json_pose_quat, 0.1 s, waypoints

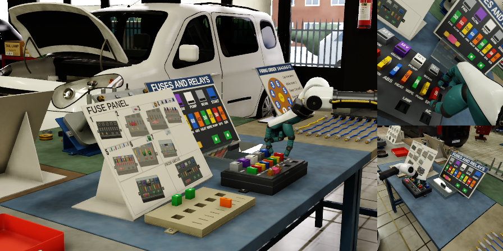R 439 -667 75, 1 -2 -100, 88 -48 2, 23, tips 16 19 124, 15 70 126, 7 44 64, -10 43 57, -22 41 52. Base. Camera 590 918 457, 8 -98 -19, -100 -8 1
{"arm": {"position": [0.439, -0.667, 0.075], "rotation": [0.012, 0.859, 0.512, 0.000], "gripper": 0.023, "thumb": [0.016, 0.019, 0.124], "index": [0.015, 0.070, 0.126], "middle": [0.007, 0.044, 0.064], "ring": [-0.010, 0.043, 0.057], "little": [-0.022, 0.041, 0.052]}, "base": [0.000, 0.000, 0.000]}

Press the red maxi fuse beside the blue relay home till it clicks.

{"arm": {"position": [0.439, -0.667, 0.085], "rotation": [0.009, 0.859, 0.512, -0.001], "gripper": 0.024, "thumb": [0.016, 0.020, 0.125], "index": [0.015, 0.074, 0.126], "middle": [0.006, 0.042, 0.071], "ring": [-0.010, 0.041, 0.063], "little": [-0.021, 0.039, 0.058]}, "base": [0.000, 0.000, -0.001]}
